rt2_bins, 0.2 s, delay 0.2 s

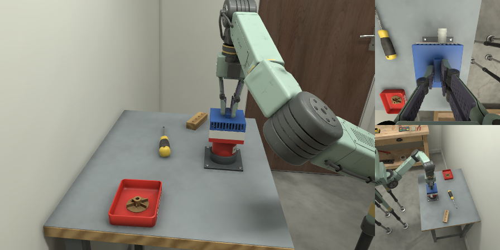R 582 -229 163, 1 0 -100, -99 16 -1, 13. Base. Camera 774 525 473, -10 -90 -43, -100 9 4

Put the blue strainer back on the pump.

0 128 128 128 128 128 128 182 128 128 128
